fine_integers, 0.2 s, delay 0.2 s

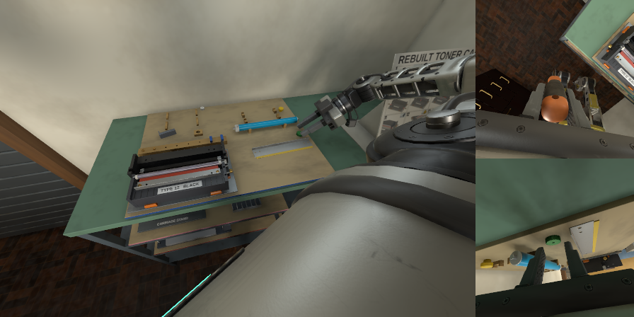R 309 -505 36, 40 58 -71, -83 56 0, 32. L 336 250 288, 0 0 -100, 0 -100 0, 33. Base. Head -38 51. Camera 100 -46 419, 50 -38 -78, -61 -79 0
30895,-50543,3594,-11233,21304,4644,3248,33577,24959,28809,-31392,-78,52,3292,0,0,0,-6561,8938

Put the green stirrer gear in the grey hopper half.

31055,-50305,2669,-11048,21372,4583,48,33596,24937,28830,-31389,-77,53,29,23,16,3,-6553,8936
